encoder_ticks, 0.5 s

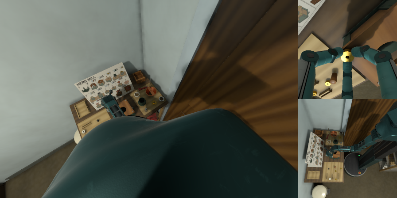R joints -4 12 86 11 -58 163, 522 52 909, 3 0 -100, -95 -32 -3, 18, tips 0 -17 151, 15 9 151, -15 9 151. Torso joints 828. Base. Camera 82 -34 1702, 38 -25 -89, -55 -84 0
1998,2185,3027,2172,1390,3902,18,0,-17,151,15,9,151,-15,9,151,828,0,0,2048

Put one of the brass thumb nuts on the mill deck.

2015,2196,3020,2252,1355,3771,26,0,-21,151,19,11,151,-18,11,151,828,0,0,2048
